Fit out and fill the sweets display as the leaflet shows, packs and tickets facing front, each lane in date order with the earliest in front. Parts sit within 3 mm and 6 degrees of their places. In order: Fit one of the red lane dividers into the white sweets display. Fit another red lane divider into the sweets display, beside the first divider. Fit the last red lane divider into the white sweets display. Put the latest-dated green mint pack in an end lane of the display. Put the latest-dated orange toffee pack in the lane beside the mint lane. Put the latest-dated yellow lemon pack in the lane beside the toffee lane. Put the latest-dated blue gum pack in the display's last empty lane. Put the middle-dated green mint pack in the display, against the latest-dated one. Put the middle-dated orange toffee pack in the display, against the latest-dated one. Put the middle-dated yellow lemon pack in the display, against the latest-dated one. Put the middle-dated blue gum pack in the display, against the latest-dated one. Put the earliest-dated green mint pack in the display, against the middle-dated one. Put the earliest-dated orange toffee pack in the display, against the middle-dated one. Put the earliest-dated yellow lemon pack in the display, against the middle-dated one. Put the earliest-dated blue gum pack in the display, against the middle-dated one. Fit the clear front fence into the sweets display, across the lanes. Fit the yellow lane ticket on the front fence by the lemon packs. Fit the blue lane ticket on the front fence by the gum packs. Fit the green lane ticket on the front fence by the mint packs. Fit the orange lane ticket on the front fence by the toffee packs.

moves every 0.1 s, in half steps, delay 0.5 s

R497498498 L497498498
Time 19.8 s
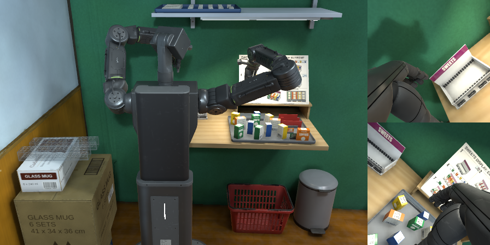C524 R582624660500600500502500600081t513490603i518589604m503590605r489590602l476588586e600587564 L492613693500600500498500400081t513510603i518411604m503410605r489410602l476412586e423563636

hold
Ri501500500r500491501l500498501
Rm501500500r500464495l502480506
Ri502500500m502500500r502446473l505455497
Rr502455456l506448474
Rl504466460
Rr501496480l502488467
Rl500499487
Rr500501496l500500496
Rr500501496l500501498 L499500497
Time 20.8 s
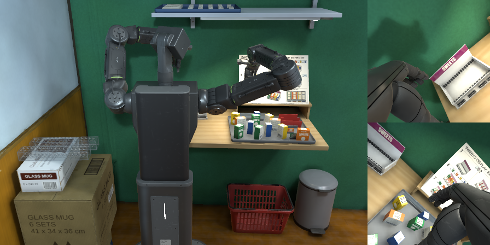C524 R582624660500600500502500600081t513490603i519589604m505590605r490544589l479555590e600587564 L492613693500600500498500400081t513510603i518411604m503410605r489410602l476412586e423563636

R499500497r500500498l501500499
Rr500500499l500500499e502492501 Le502492504
Re503484499 L497500498e501484506
Re503476499 Le500478507
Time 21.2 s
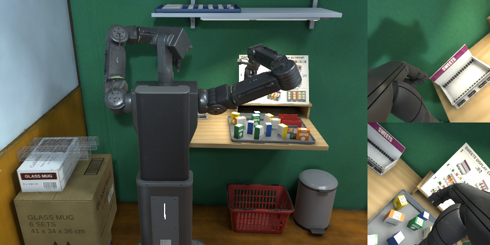C524 R582624660500600500502500600081t513489603i520589604m505590605r492533559l482532552e600587564 L492613693500600500498500400081t513510603i518411604m503410605r489410602l476412586e423563636

Re502472501 Le502476508
R497500498e502468501 Le502472508
Re502464501 Le503468509
Re503458502 Le504464512
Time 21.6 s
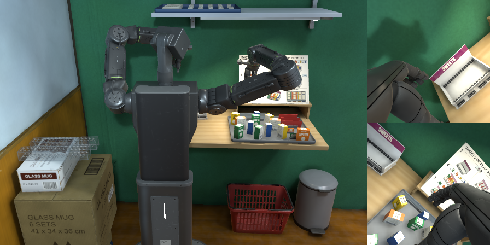C524 R582624660500600500502500600081t513489603i520589604m505590605r492534556l482532551e600586564 L492613693500600500498500400081t513510603i518411604m503410605r489410602l476412586e423562636

Re503454502 Le506460513
Re504450505 Le507458514
Re503448507 Le507458514
Re504450508 Le509460516
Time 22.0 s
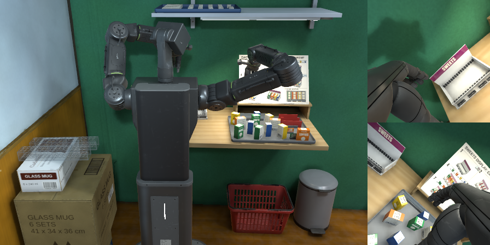C524 R582624660500600500502500600081t513489603i520589604m505590605r492534556l482532550e600581563 L492613693500600500498500400081t513510603i518411604m503410605r489410602l476412586e423557637

Re506452509 Le509460516
Re507452512 Le509460516
Re507452512 Le512460515
Re507454514 Le512462515
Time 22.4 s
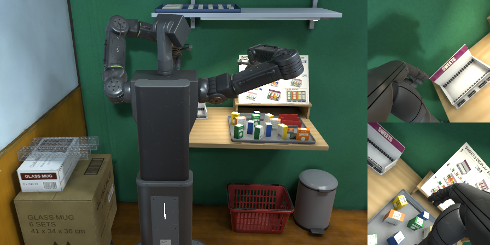C524 R582624660500600500502500600081t513489603i520589604m505590605r492534556l482532550e600575564 L492613693500600500499500400081t513510603i518411604m503410605r489410602l476412586e423552638

Re507456514 Le512462515
Re509458516 Le513464516
R497496498e509462516 Le513466516
Re510468514 Le512470515
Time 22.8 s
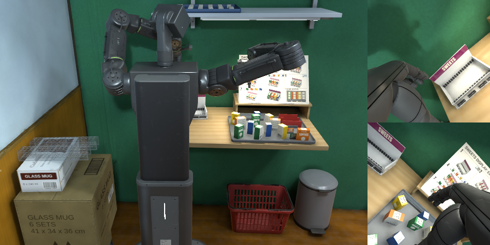C524 R582624660500600500502500600081t513489603i520589604m505590605r492534556l482532550e601567565 L492613693500600500498500400081t513510603i518411604m503410605r489410602l476412586e425545641

Re508474513 Le511476512
Re508480510 Le508482510
hold
R498496496e504490505 L498496496e506490506
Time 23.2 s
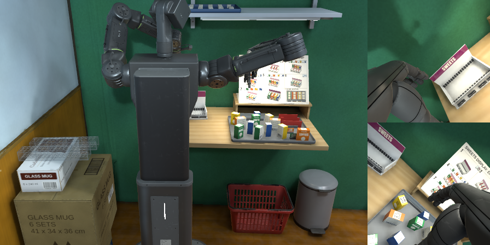C524 R582624660500600500502500600081t513489603i520589604m505590605r492534556l482532550e603558568 L492613693500600500498500400081t513510603i518411604m503410605r489410602l476412586e427537644

hold
hold
hold
hold
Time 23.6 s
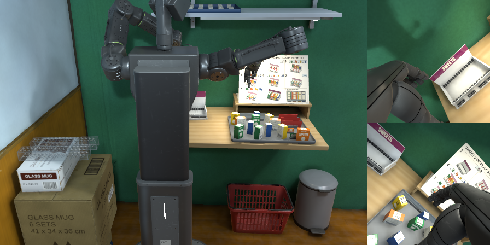C524 R582624660500600500502500600081t513489603i520589604m505590605r492534556l482532550e603554569 L492613693500600500498500400081t513510603i518411604m503410605r489410602l476412586e428534645

B500499502
B501496510
L498498499 B503492523
B505487537
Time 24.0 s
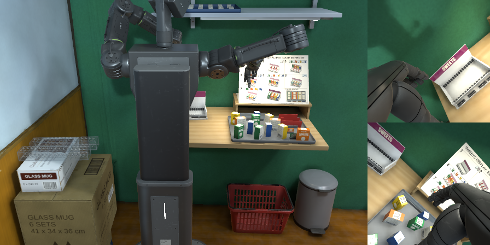C524 R582624660500600500502500600081t513489603i520589604m505590605r492534556l482532550e604553569 L492613693500600500499500400081t513510603i518411604m503410605r489410602l476412586e428533646

B506482549
B507478559
B508475567
B509474572
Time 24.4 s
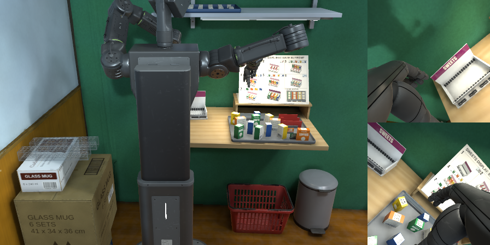C524 R580623663500600500498500600081t513489603i520589604m505590605r492534556l482532550e605553574 L489613693500600500502500400081t513510603i518411604m503410605r489410602l476412586e428533644

B510474573
B509474570
B508476565
B507479557
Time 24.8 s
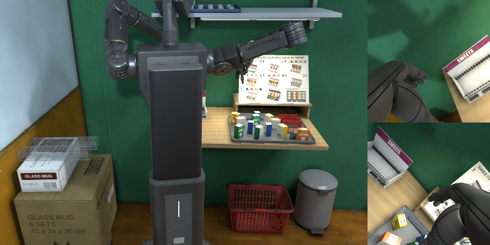C524 R572624682500600500481500598081t513489603i520589604m505590605r492534556l482532550e611553599 L477613697500600500519500402081t513510603i518411604m503410605r489410602l476412586e424533637

B506483546
B504488534
B503493520
hold
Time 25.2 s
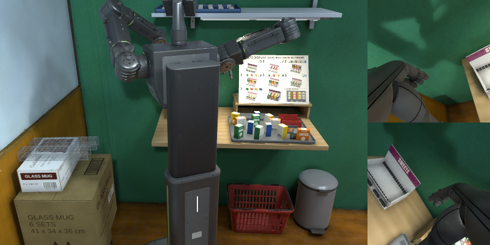C524 R556624703500600500461500592081t513489603i520589604m505590605r492534556l482532550e613553630 L460613697500600500539500408081t513510603i518411604m503410605r489410602l476412586e421533628

hold
hold
hold
hold
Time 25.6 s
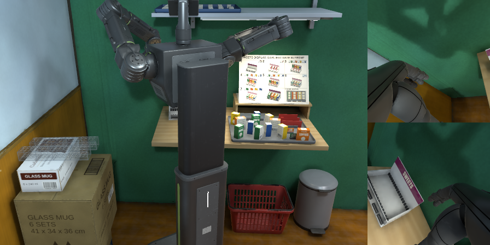C524 R546624713500600500451500587081t513489603i520589604m505590605r492534556l482532550e611553646 L452613696500600500549500413081t513510603i518411604m503410605r489410602l476412586e421533623

hold
hold
hold
hold
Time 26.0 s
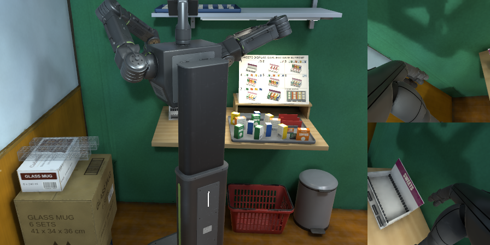C524 R546623712500600500451500587081t513489603i520589604m505590605r492534556l482532550e611553646 L452613696500600500549500413081t513510603i518411604m503410605r489410602l476412586e421533623

hold
hold
R533498493502506497500t500502501i500496501m500498500 L479510474500496500500e468512491
R573496488503510495500t500507501i500490501m500493500 L458522448500494500500e434526480
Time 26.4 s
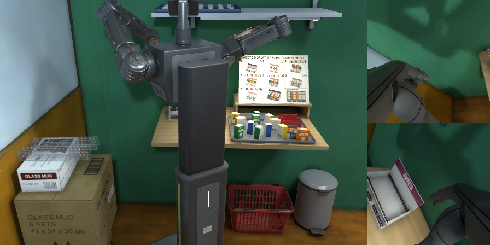C524 R546624713500600500451500587081t513489603i520589604m505590605r492534556l482532550e611553646 L452613696500600500549500413081t513510603i518411604m503410605r489410602l476412586e421533623

R610496482506516492500t500511501i500486501m500488500 L437532425500490500500e412532466
R635494477508520488500t500512501i500488500m500488500 L426534412500490500500
R650496477509524487500t500512500i500489500m500488500 L422538407500488500500
R659498478507524486500t500512500i500489500m500488500 L422540407500488500500
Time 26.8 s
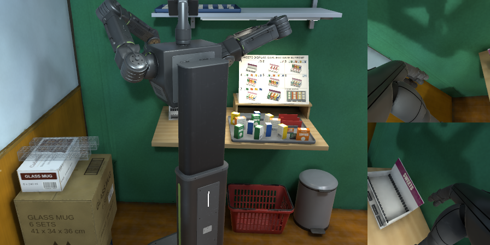C524 R547624713500600500452500588081t513490603i520588605m505589605r492534556l482532550e611552645 L451613696500600500549500413081t513510603i518411604m503410605r489410602l476412586e420533623

R660498480507526486500t500512500i500488500m500488500 L422542407500488500500e422534436
R660498480506524484500t500512500i500488500m500488500 L422542407500488500500e422538429
R659498478506524484500t500511500i500494500m500488500 L421542406498486499500
R659498478506524484500t500510500i500494500m500495500 L421540406498488499500
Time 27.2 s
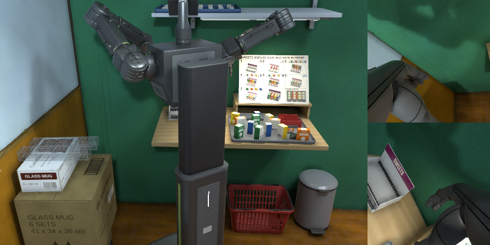C524 R564623710505600503459499591062t513501605i520574605m505577605r492534556l482532550e610545635 L442618685500600500553500416081t513510603i518411604m503410605r489410602l476412586e409537618

R661496478506526484500t500503500m500495500 L421540406497488501500e430556410
R663496479504526483500t500501500i500499500m500499500 L422540407499488502500e434562401
R663496479504524483500t500507498i500495499m500494499r500500499l501501499 L422542407499486502500e436574390
R660498480504524483500t500502500i500499500m500498500l501500500 L422542407500486500500e445584377
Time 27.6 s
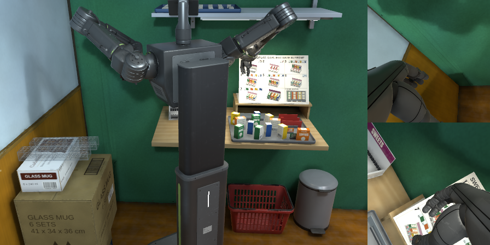C524 R594624707513599506473498596031t513517605i520559606m505561605r492534556l482532550e607537622 L427626669500600501560500420081t513510603i518411604m503410605r489410602l476412586e393543605

R660504480504526483500t500507499i500496499m500497499l500500499 L422542407500488500500e455600362
R655516481502526482500t500498500i500502500m500501500l500500501 L424542406500488500500e469616345
R638548481501522484500t500498500 L424542406499488502500e488618338
R614582485501518488500r500500501 L422540407499486502500e508610340
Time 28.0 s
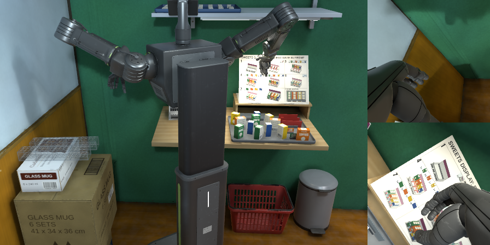C524 R620623704522597506487497599022t513522605i520556605m505556605r492534556l482533550e608540617 L414632654500600500565500424081t513510603i518411604m503410605r489410602l476412586e382552589

R577610493e514530587 L425538411499488502500e528590350
R543626497e495508636 L428536416499488502500
R520638499l500500499 L428538416499488502500
R507650497499500497500 L424540416499488502500e554532387
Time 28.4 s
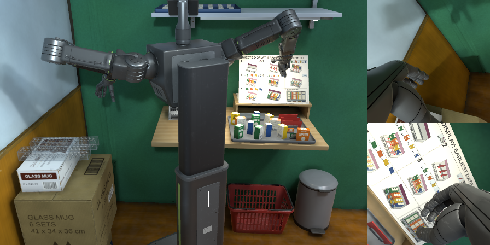C524 R645626700531595504500496600018t513524604i520555605m505555605r492534555l482533550e612547616 L402639639501600501570500429081t513510603i518411604m503410605r489410602l476412586e375570564

R505658496 L422540412500488500500e562522397
R503660495 L422540407499488502500
R501652496 L426538410499488502500
R498632499 L431534416499488502500
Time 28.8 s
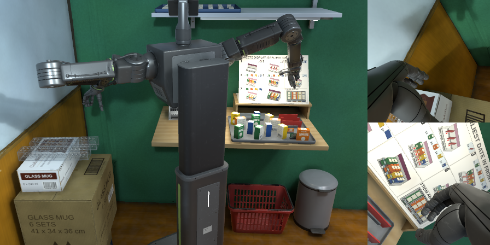C524 R655645700533594503505496600020t513523604i520556605m505555605r492534556l482533551e613551632 L390645625500600500575500434081t513510603i518411604m503410605r489410602l476412586e380583540

R496598499 L447526438
R494556501 L467516463500494500500
R494526501
hold
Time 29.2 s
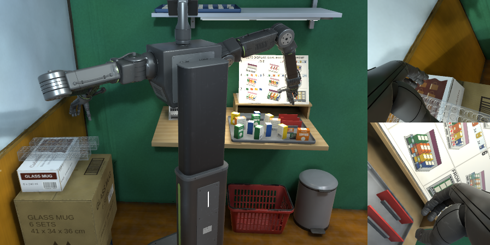C524 R656668699534594503505496600020t513523604i520556605m505555605r492534556l482533550e614562646 L379651613500600500578500438081t513510603i518411604m503410605r489410602l476412586e388586527

L499500497
hold
R497504501
R498516503
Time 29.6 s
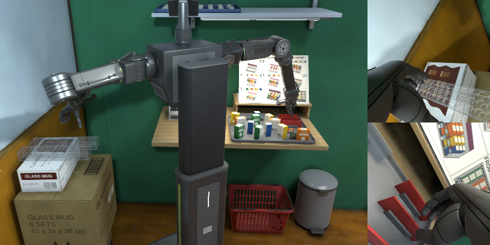C524 R656683699534594503505496600020t513523604i520556605m505555605r492534556l482533550e613577655 L370655604500600500581500442081t513510603i518411604m503410605r489410602l476412586e395586519

R498528506
R498536506
R499536504
R499526502
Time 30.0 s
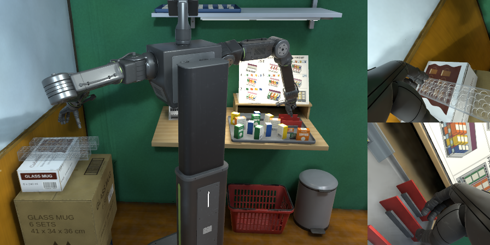C524 R656683699534594502505496600020t513523604i520556605m505555605r492534556l482533550e612578655 L370655603500600500581500442081t513510603i518411604m503410605r489410602l476412586e395586518

hold
hold
hold
hold
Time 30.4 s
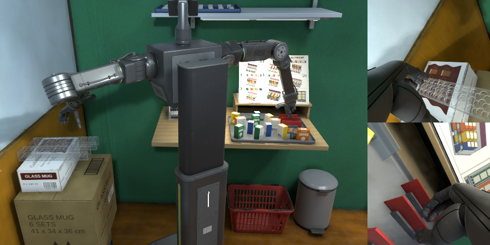C524 R656688700534594502505496600020t513523604i520556605m505555605r492534556l482533550e611583658 L370655603500600500581500442081t513510603i518411604m503410605r489410602l476412586e395586518

hold
hold
R501498498
hold
hold
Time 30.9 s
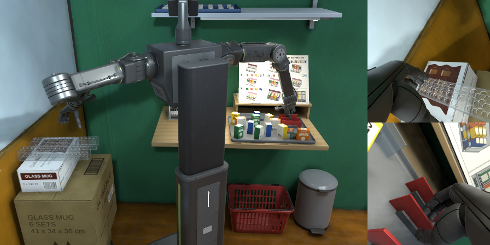C524 R656690700534594502505496600020t513523604i520556605m505555605r492534556l482533550e611585658 L370655604500600500581500442081t513510603i518411604m503410605r489410602l476412586e395586519

hold
R498498499t500503500i500497500m500497500
Rt500504500i500496500m500496500
Rt500504500i500496500m500496500
Rt500504500i500495500m500496500
Rt500503500i500495500m500496500
Rt500503500i500495500m500496500
Rt500504500i500495500m500495500
Ri500495500m500495500
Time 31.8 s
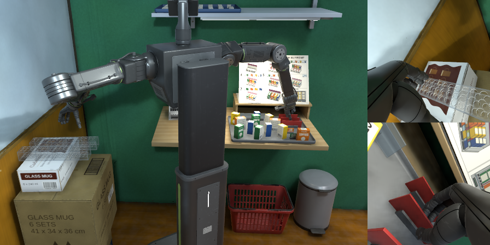C524 R656690700534594502505496600014t513526604i520553605m505552605r492534556l482533550e611585658 L370655603500600500581500442081t513510603i518411604m503410605r489410602l476412586e395586519

Rt500504500i500495500m500495500
Rt500504500m500496500
Rt500501499i499498499m500499499
Rt500506498i499496498m500497498r500500499
